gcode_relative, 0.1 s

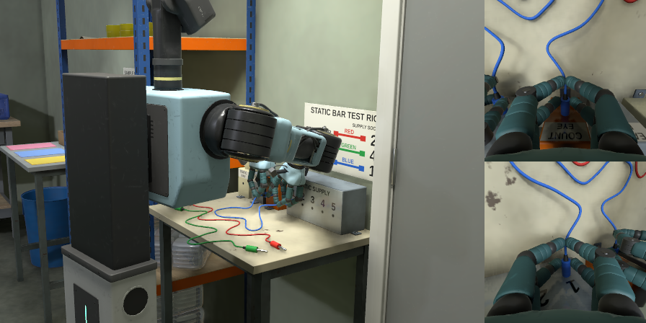R 552 110 877, 1 37 -93, 16 92 37, 0, tips 18 -7 130, 19 7 130, -19 15 131, -19 -13 131. L 570 223 878, -4 1 -100, 16 99 0, 0, tips 19 7 129, 19 -7 130, -19 -14 131, -19 14 131. Base. Camera -644 -986 1326, 67 72 -20, 73 -68 1

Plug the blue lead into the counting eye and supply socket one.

T1 G91 G1 X-0.3 Y-0.5 Z1.1 A0.0 B0.0 C0.0 S25.9
T1 M100 (middle) 0.0 1.5 -0.1
T1 M100 (ring) 0.0 -1.4 -0.2
T2 G91 G1 X-0.6 Y0.2 Z1.6 A0.0 B0.0 C0.0 S25.4
T2 M100 (middle) 0.0 -1.2 -0.2
T2 M100 (ring) 0.0 1.7 -0.2
